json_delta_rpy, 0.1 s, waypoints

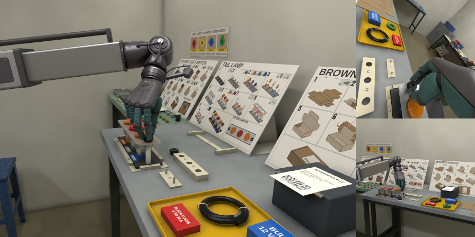R 713 -82 90, 1 1 -100, -42 -91 -1, 17, tips 15 31 121, 24 63 123, 6 64 122, -8 29 65, -17 31 57. Base. Camera 727 -732 282, 9 97 -23, 100 -9 3

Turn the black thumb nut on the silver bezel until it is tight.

{"arm": {"position": {"x": -0.2, "y": 0.6, "z": 1.9}, "rotation": {"roll": 0.0, "pitch": 0.0, "yaw": 4.5}, "grip": 0.03, "thumb": {"thumb_x": 0.0, "thumb_y": 2.0, "thumb_z": 0.0}, "index": {"index_x": 0.0, "index_y": -1.0, "index_z": 0.0}, "middle": {"middle_x": 0.0, "middle_y": -1.0, "middle_z": 0.0}, "ring": {"ring_x": -0.2, "ring_y": 0.2, "ring_z": -1.0}, "little": {"little_x": 0.5, "little_y": 0.1, "little_z": 0.6}}, "base": {"forward": -0.2, "left": 0.6, "turn_left": 0.0}}
